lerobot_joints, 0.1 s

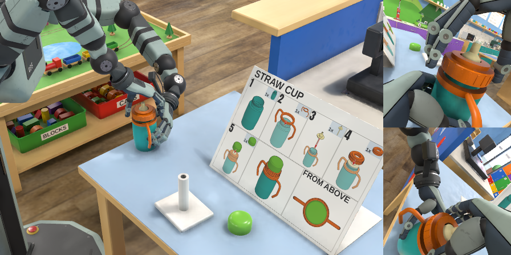R joints 141 6 41 130 33 18 3, 430 -45 117, 0 -1 -100, 95 30 -1, 78, tips 12 -6 104, 18 84 105, 3 84 105, -11 84 102. L joints 78 27 70 80 6 -45 -43, 429 -51 49, -74 -55 -38, -59 80 0, 61, tips 13 -3 105, 18 -76 106, 3 -77 106, -11 -77 102. Torso joints 746. Base. Camera 604 -1252 902, -3 82 -57, 100 3 0
{"right_j1.pos": 141.2, "right_j2.pos": 6.4, "right_j3.pos": 41.3, "right_j4.pos": 130.2, "right_j5.pos": 33.0, "right_j6.pos": 17.8, "right_j7.pos": 3.5, "right_grip.pos": 96, "right_thumb_x.pos": 12.4, "right_thumb_y.pos": -5.9, "right_thumb_z.pos": 104.4, "right_index_x.pos": 17.8, "right_index_y.pos": 84.5, "right_index_z.pos": 105.2, "right_middle_x.pos": 3.3, "right_middle_y.pos": 84.1, "right_middle_z.pos": 105.0, "right_ring_x.pos": -10.6, "right_ring_y.pos": 84.4, "right_ring_z.pos": 102.5, "left_j1.pos": 77.7, "left_j2.pos": 27.1, "left_j3.pos": 69.9, "left_j4.pos": 79.5, "left_j5.pos": 5.7, "left_j6.pos": -45.0, "left_j7.pos": -42.9, "left_grip.pos": 76, "left_thumb_x.pos": 12.8, "left_thumb_y.pos": -2.9, "left_thumb_z.pos": 104.6, "left_index_x.pos": 17.5, "left_index_y.pos": -76.3, "left_index_z.pos": 105.8, "left_middle_x.pos": 2.9, "left_middle_y.pos": -77.0, "left_middle_z.pos": 105.6, "left_ring_x.pos": -10.6, "left_ring_y.pos": -76.9, "left_ring_z.pos": 102.0, "t1.pos": 745.5, "forward.pos": 0.0, "left.pos": 0.0, "turn_left.pos": 0.0}

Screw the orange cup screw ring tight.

{"right_j1.pos": 141.4, "right_j2.pos": 14.5, "right_j3.pos": 31.3, "right_j4.pos": 128.5, "right_j5.pos": 11.3, "right_j6.pos": 12.3, "right_j7.pos": -32.4, "right_grip.pos": 96, "right_thumb_x.pos": 12.9, "right_thumb_y.pos": -5.9, "right_thumb_z.pos": 104.4, "right_index_x.pos": 17.7, "right_index_y.pos": 84.2, "right_index_z.pos": 105.2, "right_middle_x.pos": 4.1, "right_middle_y.pos": 84.5, "right_middle_z.pos": 105.0, "right_ring_x.pos": -10.5, "right_ring_y.pos": 84.5, "right_ring_z.pos": 102.0, "left_j1.pos": 77.6, "left_j2.pos": 27.1, "left_j3.pos": 69.8, "left_j4.pos": 79.4, "left_j5.pos": 5.7, "left_j6.pos": -45.1, "left_j7.pos": -42.9, "left_grip.pos": 58, "left_thumb_x.pos": 13.6, "left_thumb_y.pos": -22.7, "left_thumb_z.pos": 103.8, "left_index_x.pos": 16.7, "left_index_y.pos": -68.2, "left_index_z.pos": 105.9, "left_middle_x.pos": 3.0, "left_middle_y.pos": -73.0, "left_middle_z.pos": 105.4, "left_ring_x.pos": -9.7, "left_ring_y.pos": -72.8, "left_ring_z.pos": 102.8, "t1.pos": 746.4, "forward.pos": 0.0, "left.pos": 0.0, "turn_left.pos": 0.0}
